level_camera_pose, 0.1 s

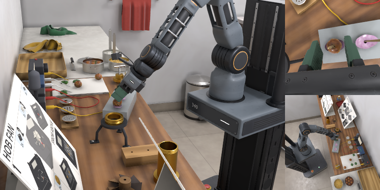R -72 477 1156, -63 77 7, 13 2 99, 46. Base. Camera 576, 1 38 92, 100 -3 0
R482619539437577507513502599046 B500500500

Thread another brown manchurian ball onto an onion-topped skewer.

R485608541437577508515502599046
